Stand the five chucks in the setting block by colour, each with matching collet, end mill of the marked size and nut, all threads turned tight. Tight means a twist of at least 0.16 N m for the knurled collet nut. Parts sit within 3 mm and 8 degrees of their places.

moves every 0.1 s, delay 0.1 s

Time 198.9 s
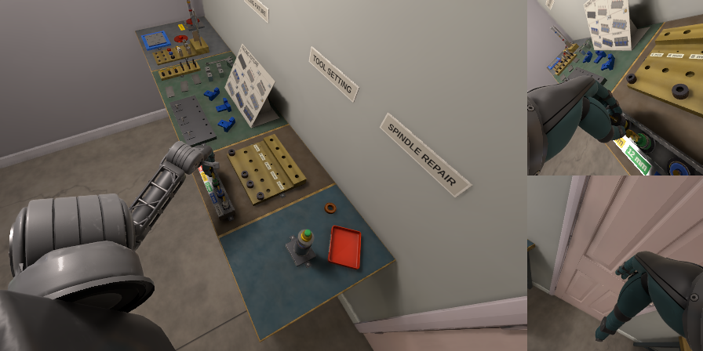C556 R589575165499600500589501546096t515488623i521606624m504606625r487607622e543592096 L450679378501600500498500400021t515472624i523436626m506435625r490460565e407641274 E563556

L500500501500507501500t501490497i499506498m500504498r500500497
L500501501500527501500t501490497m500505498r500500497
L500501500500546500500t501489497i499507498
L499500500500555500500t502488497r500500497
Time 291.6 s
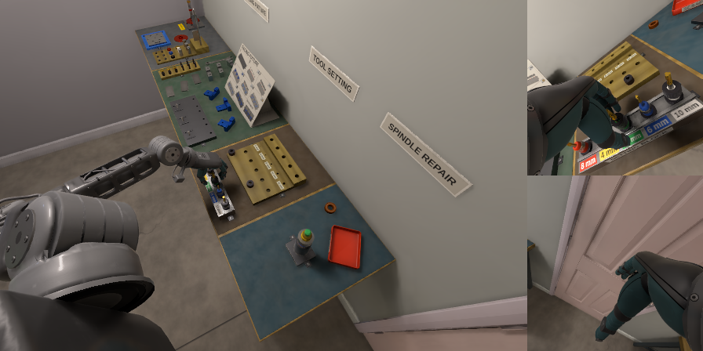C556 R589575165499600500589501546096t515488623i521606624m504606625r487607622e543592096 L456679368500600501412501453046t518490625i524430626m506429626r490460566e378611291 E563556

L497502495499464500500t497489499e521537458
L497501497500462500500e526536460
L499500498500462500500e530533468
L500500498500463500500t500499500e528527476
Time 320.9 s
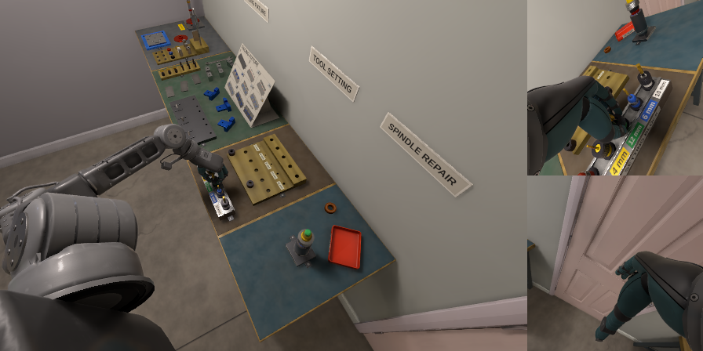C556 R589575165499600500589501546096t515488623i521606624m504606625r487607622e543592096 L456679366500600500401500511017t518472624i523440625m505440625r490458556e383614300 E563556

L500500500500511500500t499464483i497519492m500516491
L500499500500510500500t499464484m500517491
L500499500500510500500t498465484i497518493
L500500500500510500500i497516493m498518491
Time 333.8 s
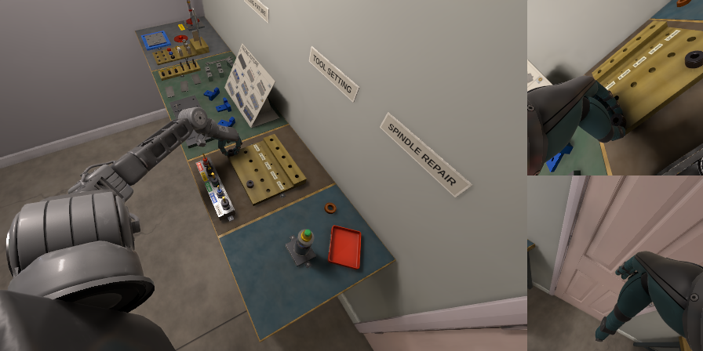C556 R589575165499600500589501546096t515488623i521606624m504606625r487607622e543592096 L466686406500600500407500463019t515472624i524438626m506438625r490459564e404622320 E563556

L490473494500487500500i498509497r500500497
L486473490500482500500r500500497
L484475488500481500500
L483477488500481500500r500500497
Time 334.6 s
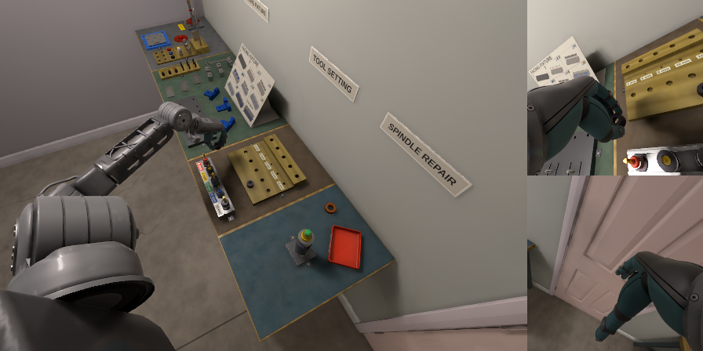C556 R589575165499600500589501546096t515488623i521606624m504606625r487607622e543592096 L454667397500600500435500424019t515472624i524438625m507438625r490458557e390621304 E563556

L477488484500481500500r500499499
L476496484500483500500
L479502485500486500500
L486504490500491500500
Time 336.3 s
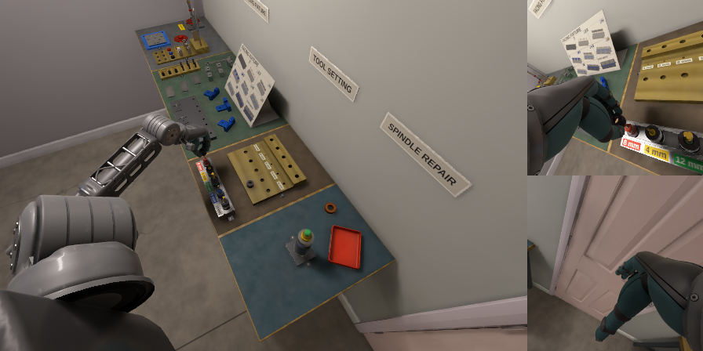C556 R589575165499600500589501546096t515488623i521606624m504606625r487607622e543592096 L444668390500600500458500409019t515472624i524438625m507438625r490457556e388624291 E563556

L500506500
L500506500
L500506500
L500507500
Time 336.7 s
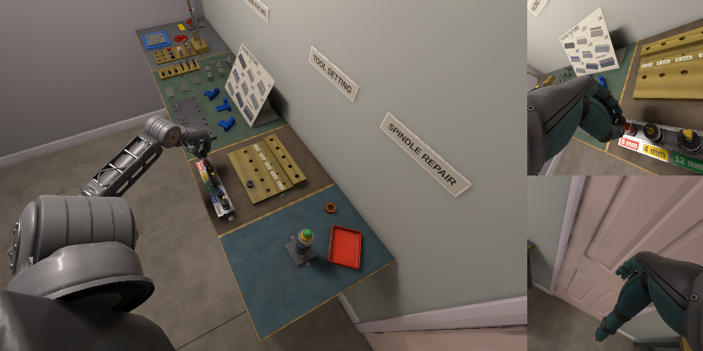C556 R589575165499600500589501546096t515488623i521606624m504606625r487607622e543592096 L444671390500600500458500409019t515472624i524438625m507438625r490457556e388625290 E563556

L500507501
L500506500
L500505500
L500506500
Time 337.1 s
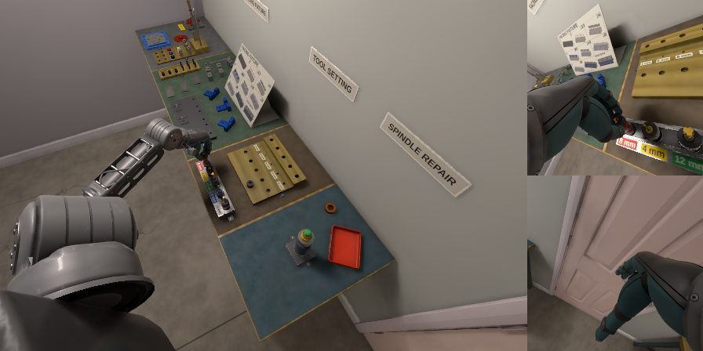C556 R589575165499600500589501546096t515488623i521606624m504606625r487607622e543592096 L444673390500600500458500409019t515472624i524438625m507438625r490457556e389626290 E563556

L500506500
L500506500
L500506500
L500507500
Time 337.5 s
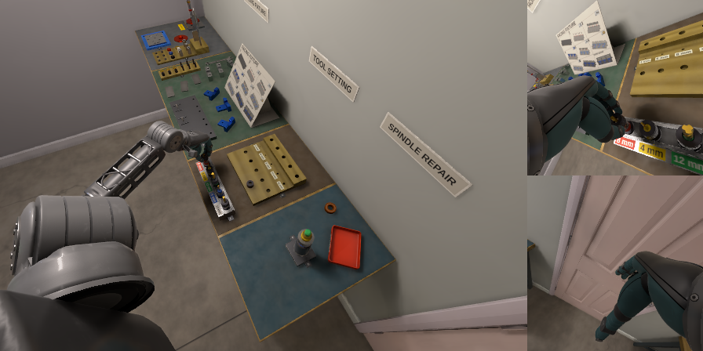C556 R589575165499600500589501546096t515488623i521606624m504606625r487607622e543592096 L444675390500600500458500409019t515472624i524438625m507438625r490457556e389626290 E563556

L500506500
L500506500
L500506500
L500506500
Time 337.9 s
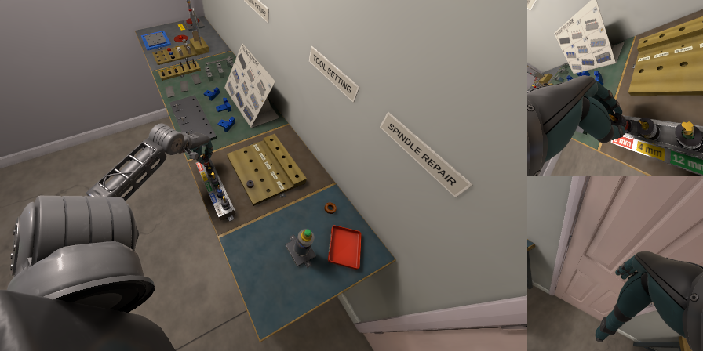C556 R589575165499600500589501546096t515488623i521606624m504606625r487607622e543592096 L444678390500600500458500409019t515472624i524438625m507438625r490457556e390627289 E563556

L500504500
L500500500
Lt502484496i499507498r500499499
hold
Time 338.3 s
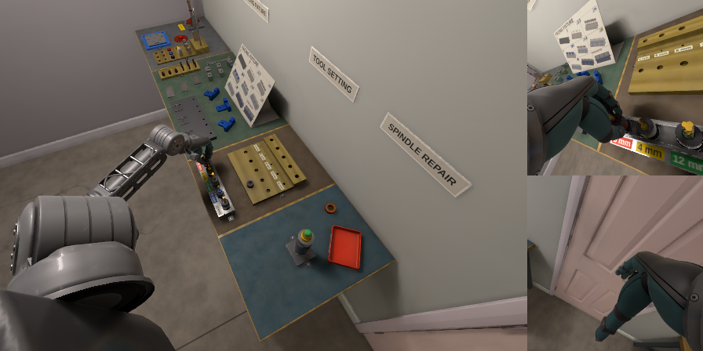C556 R589575165499600500589501546096t515488623i521606624m504606625r487607622e543592096 L444678390500600500458500409019t515472624i524439625m507439625r490457556e390627289 E563556

hold
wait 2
L500500500500508500500t502482495i499509498m499508497
L500501499500526500500t502481495
L499501500500542500500
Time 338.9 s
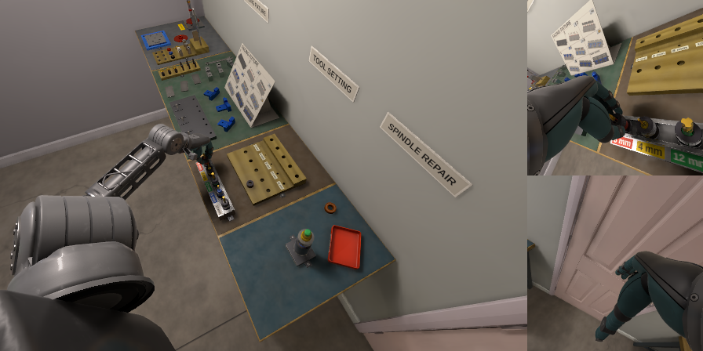C556 R589575165499600500589501546096t515488623i521606624m504606625r487607622e543592096 L444678390500600500452500412018t515472624i524439626m506439625r490456555e389626290 E563556

L499501500500549500500
L500500500500550500500
L501501500500550500500
L501501500500550500500
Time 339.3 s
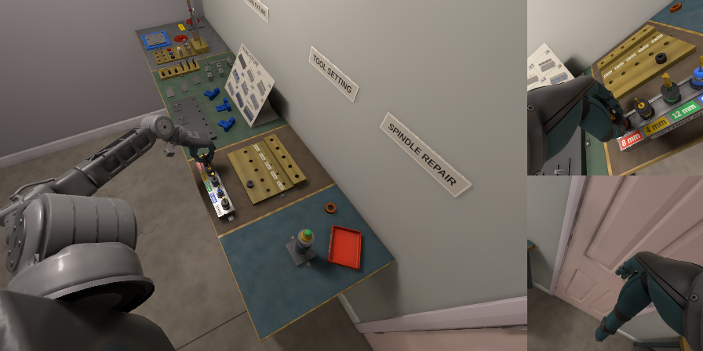C556 R589575165499600500589501546096t515488623i521606624m504606625r487607622e543592096 L444678390499600500408499461018t516471624i525438626m506439625r490456555e384614302 E563556

L500501500500549500500
L500501500499549500500
L500501500499550500500
L500501500500550500500t500483495i497510497
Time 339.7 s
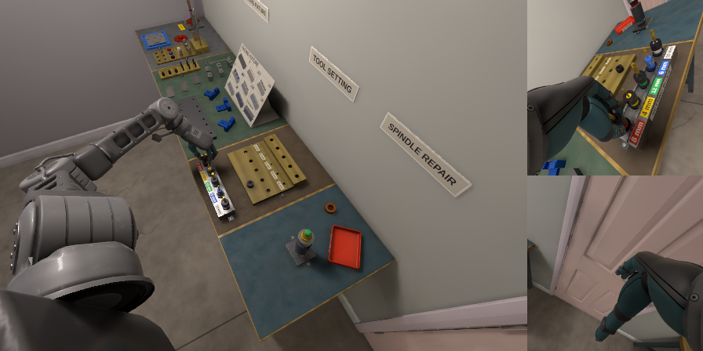C556 R589575165499600500589501546096t515488623i521606624m504606625r487607622e543592096 L444679390500600500407500536018t516471624i525438626m506439625r490456555e393610321 E563556

L500501500500549500500
L500500500500541501500
L500500501500531501500
L500501500500518501500
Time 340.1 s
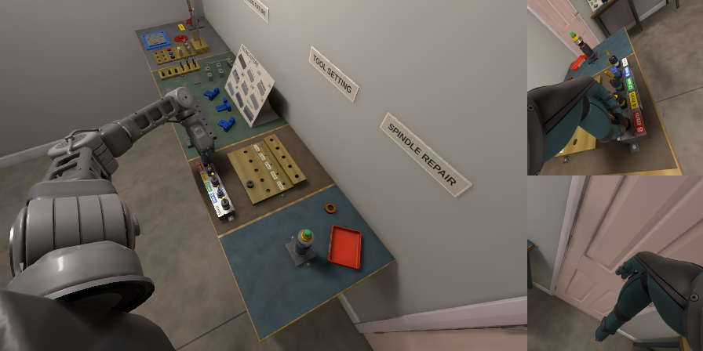C556 R589575165499600500589501546096t515488623i521606624m504606625r487607622e543592096 L444678390501600500441500580018t516471624i524438626m506439625r490456555e403605333 E563556

Lt499483495i498511496
hold
hold
L500500500500498500500t499490497i499506498m500504498
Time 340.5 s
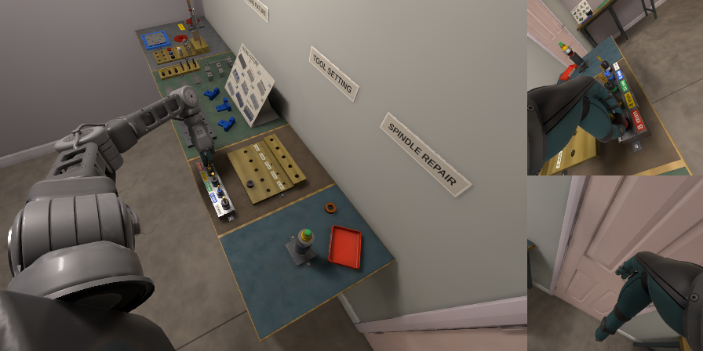C556 R589575165499600500589501546096t515488623i521606624m504606625r487607622e543592096 L444678390500600500446500584018t516471624i524438626m506439625r490456555e404604334 E563556

L499500500500495500500t500499500i500501500m500501500
L499500500500489500500t500502500i500498500m500498500
L500500500500481500500t501504500i500496500m500496500
L500501500500466500500t500506500i500492500m500493500r500501502
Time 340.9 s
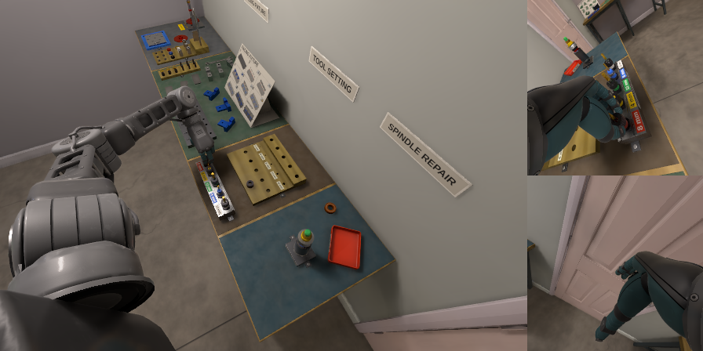C556 R589575165499600500589501546096t515488623i521606624m504606625r487607622e543592096 L444678390500600500437500578022t516473625i524436626m506436626r490456555e402605333 E563556

L500501500500451500500i499493500m500494500r500502506e471515464
L499501499500443500500t499500500i499497500m500497500r500503506
L499500500500441500500r500502507
L500500500500441500500r500501505
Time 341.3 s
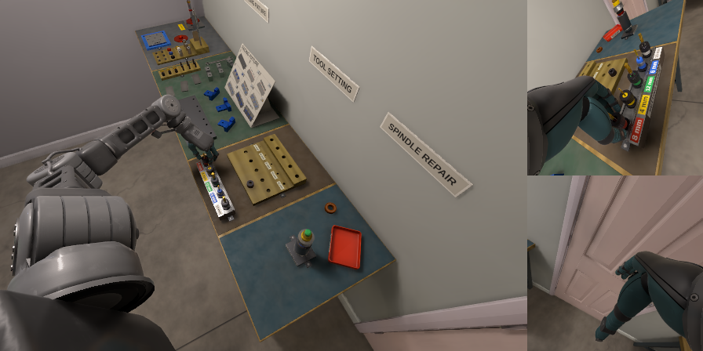C556 R589575165499600500589501546096t515488623i521606624m504606625r487607622e543592096 L444679390499600500401499512031t515476625i523430626m506431626r490460562e390612315 E563556

L500500500500441499500e481516450
L501499500501444499500r500500502e497530448
L501500500501446499500e509535452
L502500500500448500500e516534460
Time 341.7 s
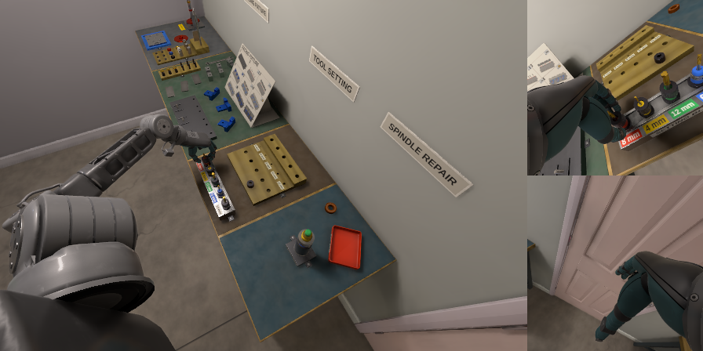C556 R589575165499600500589501546096t515488623i521606624m504606625r487607622e543592096 L444678390500600500421500438030t515475625i523430626m506431626r490460566e388622295 E563556

L500501500500448500500
L501501500500447500500
L501501499500444500500
L501500500500442500500t500495500i500508500m500506500
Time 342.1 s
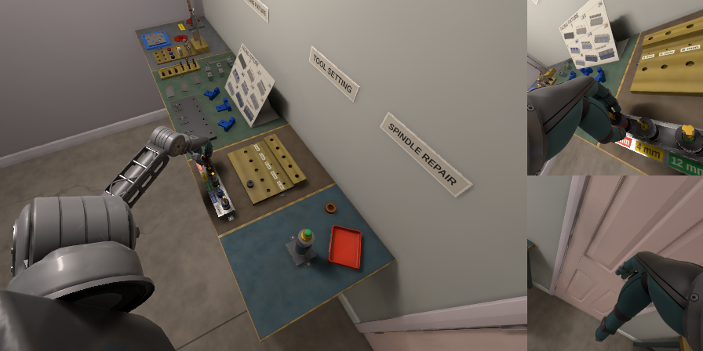C556 R589575165499600500589501546096t515488623i521606624m504606625r487607622e543592096 L444679390500600500473500404030t515475625i523430626m506431626r490460566e395632286 E563556

L501501500500440500500
L502501500500450501500t500495500i500508499m500506500e543519509
L502500500500472501500t500500499i500503499m500506500
Lt501497499i500505499m500502499
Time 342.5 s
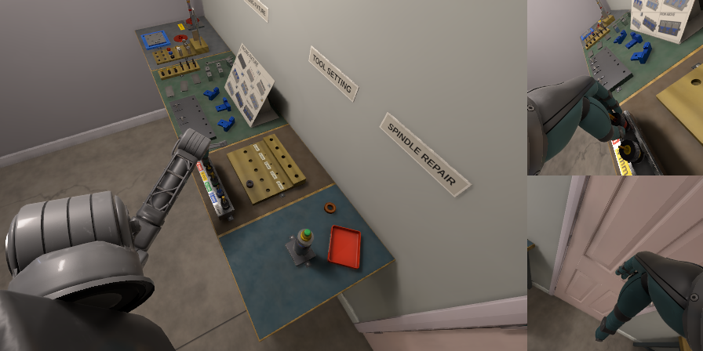C556 R588575165499600500589501546096t515488623i521606624m504606625r487607622e543592096 L444678390500600501546501411021t514473625i524437626m506437626r490460566e417645285 E563556

Lt501490497i499506498m500504497r500500499
Lt501482496i499508498m500505497r500500497
L500500500499502500500t502480494i499510497m500507497
L500500500499521500500t502481495r500500497
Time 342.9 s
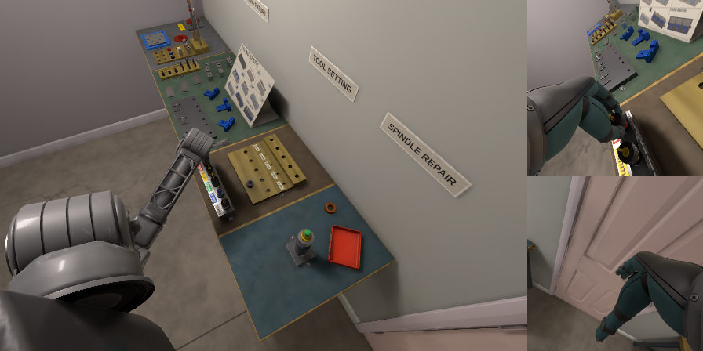C556 R589575165499600500589501546096t515488623i521606624m504606625r487607622e543592096 L444679390500600501546501411019t515472624i524438626m506438625r490460564e417645286 E563556

L500500500499543500500i498510497r500500497e453478496
L499500500500556500500
L500500500500559500500r500500497
L500500500500556500500
